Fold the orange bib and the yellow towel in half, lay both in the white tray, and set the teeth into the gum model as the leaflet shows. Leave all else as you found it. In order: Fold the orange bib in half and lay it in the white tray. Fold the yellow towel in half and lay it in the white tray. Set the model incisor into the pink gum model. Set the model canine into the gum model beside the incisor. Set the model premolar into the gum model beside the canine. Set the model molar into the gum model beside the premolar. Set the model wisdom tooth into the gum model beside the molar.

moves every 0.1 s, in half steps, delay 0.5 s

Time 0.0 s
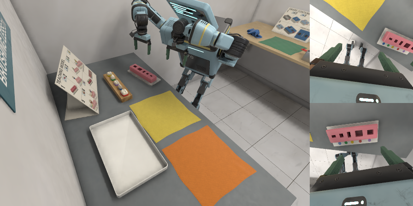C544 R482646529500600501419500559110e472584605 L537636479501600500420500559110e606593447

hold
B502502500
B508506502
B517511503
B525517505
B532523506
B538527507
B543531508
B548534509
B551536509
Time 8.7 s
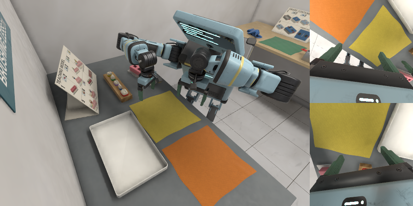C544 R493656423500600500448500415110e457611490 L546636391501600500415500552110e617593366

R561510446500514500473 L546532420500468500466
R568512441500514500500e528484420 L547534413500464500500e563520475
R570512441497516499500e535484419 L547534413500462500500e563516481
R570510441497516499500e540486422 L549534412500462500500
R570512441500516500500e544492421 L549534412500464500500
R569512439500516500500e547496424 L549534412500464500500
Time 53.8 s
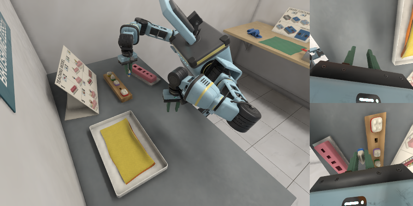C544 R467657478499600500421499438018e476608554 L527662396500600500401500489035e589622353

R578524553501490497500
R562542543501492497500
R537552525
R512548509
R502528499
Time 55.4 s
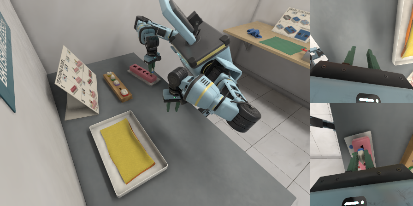C544 R499669500500600500430500428018e477611573 L527662396500600500401500489035e589622353

R500512500
R500512500
R500512500
R500512500
R500510500
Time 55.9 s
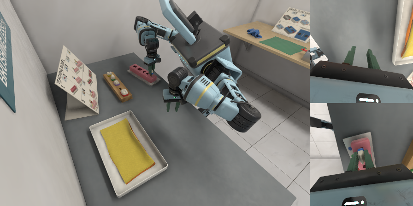C544 R499672500500600500430500428018e476613573 L527662396500600500401500489035e589622353

R500510500
R500512500
R500512500
R500510500
hold
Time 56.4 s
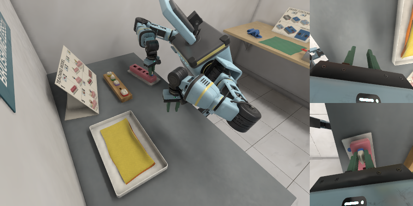C544 R499675500500600500430500428018e476615573 L527662396500600500401500489035e589622353

R500500500500500500500
hold
hold
hold
hold
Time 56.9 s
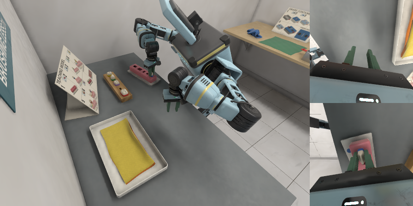C544 R499677500500600500430500429018e475616573 L528662396500600500401500489035e589622353

hold
R500500500500500500534
hold
hold
hold
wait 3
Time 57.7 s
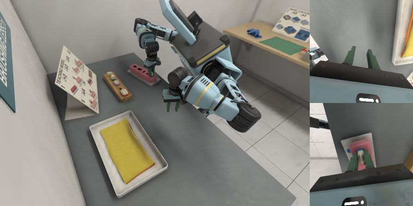C544 R499677500500600500430500428025e475616573 L527662396500600500401500489035e589622353

hold
R500498500
R500480500
R500458500
R496434499
R485420499
R457430494502504499500e510470503
R426452490502506499500e505484502
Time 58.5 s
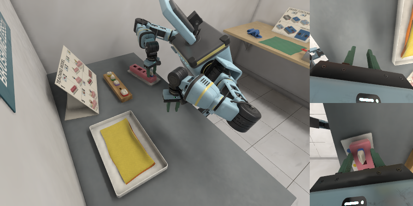C544 R499676500500600500430500428052e476615573 L527662396500600500401500489035e589622353

R407476489500508500500e500500500
R400492489500510500500e496508495
R400500487500510500500e495508485
R399502485501508502500
R399502485501508502500
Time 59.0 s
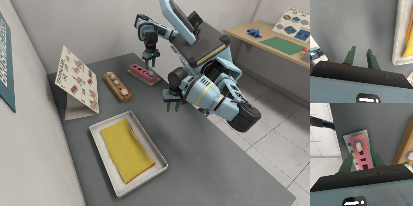C544 R493659499500600500429500430052e478608574 L528662396500600500401500489035e589622353

R398502488501510502500
R398502488501510502500e493508464
R397502486501508502500e496500455
R399506485501508502500
R402512487499508503500
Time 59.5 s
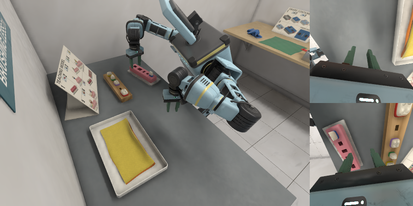C544 R466657495501600500424501436052e476610570 L528662396500600500401500489035e589622353

R425534491499508503500
R449556495
R475562496501502502500
R490550497
R497528499
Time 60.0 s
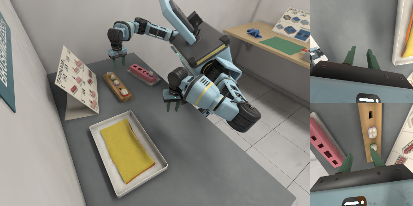C544 R439657492501600501418501442052e475613557 L528662396500600500401500489035e589622353

R500510500
hold
hold
R500514500e499500503
R500528500e498508501
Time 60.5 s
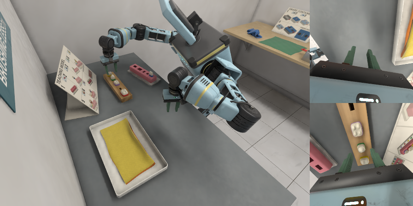C544 R429670490501600500417501445052e473620553 L527662396500600500401500489035e589622353

R500538500e499512504
R502542499e496520501
R499536498e498518501
R500530500
hold
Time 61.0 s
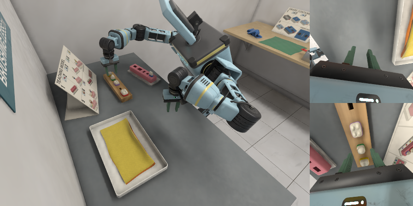C544 R429672490500600500417500445052e473621554 L527662396500600500401500489035e589622353

R503508501
hold
hold
R499500498500500500460
R499500498500500500460
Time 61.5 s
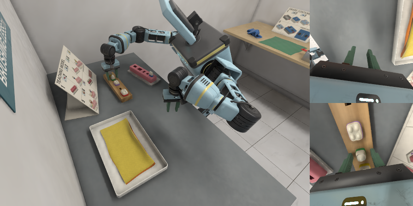C544 R429681490500600500417500445052e473624554 L527662396500600500401500489035e589622353

R500500500500500500460
R500500500500500500470
hold
R500500500
hold
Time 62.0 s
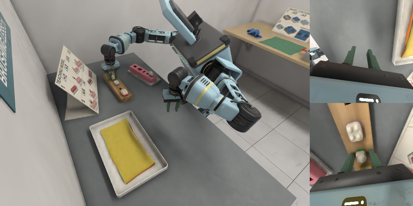C544 R430682490500600500417500445030e473624554 L527662396500600500401500489035e589622353

hold
R500476500
R500448500
R503420501
R511408502
R535412509500498500500e511448524
R565432515500494500500
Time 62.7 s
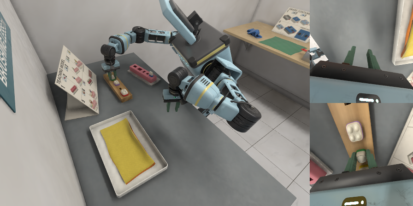C544 R430680490500600500417500445029e473624554 L527662396500600500401500489035e589622353

R589460523500492500500
R601484525499490498500
R606500528499490498500e509494565
R607502525499488498500e511490554
R607500525501488497500
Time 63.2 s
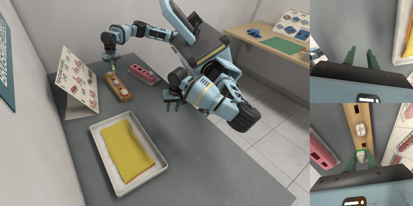C544 R437659492499600500418500443029e475613559 L527662396500600500401500489035e589622353

R608502527501490497500
R608502527499490498500
R607506525499490498500e510492528
R593524522499490498500e507496521
R574544518501492497500
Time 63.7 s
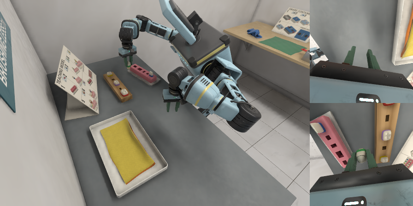C544 R465657499499600500424499435029e477610575 L528662396500600500401500489035e589622353

R544552510
R514546503
R503530501
hold
R500500500
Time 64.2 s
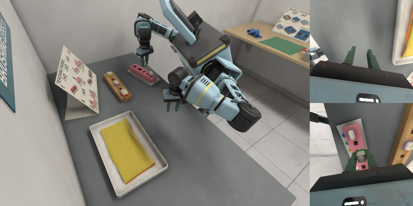C544 R490661506499600500430499429029e479610582 L528662396500600500401500489035e590622353

hold
hold
R500504500
R502510499
R502512499
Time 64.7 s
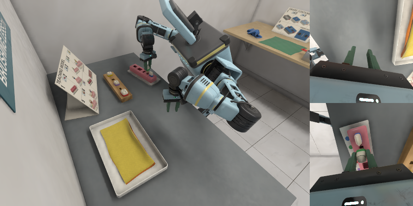C544 R492668506500600500430500429029e478613582 L528662396500600500401500489035e589622353

R501512497
R502512499
R500512500
R500510500
R500510500
R500512500
